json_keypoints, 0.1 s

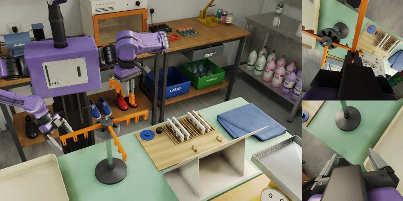R 391 -61 130, 35 44 -83, 78 -62 -1, 94. L 477 217 402, -1 1 -100, -36 93 1, 11. Base. Camera 1311 -13 1006, -74 29 -60, 34 94 3
{"right": {"points": [349.4, -113.6, 229.7, 346.4, -25.3, 130.5, 435.4, -96.6, 129.9]}, "left": {"points": [477.7, 216.2, 522.4, 471.5, 231.7, 402.6, 482.7, 202.9, 402.2]}, "base": [0.0, 0.0, 0.000]}

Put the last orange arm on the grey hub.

{"right": {"points": [349.3, -113.8, 229.5, 346.3, -25.5, 130.4, 435.3, -96.7, 129.7]}, "left": {"points": [472.0, 146.6, 511.3, 469.9, 156.7, 391.3, 472.6, 136.9, 391.2]}}
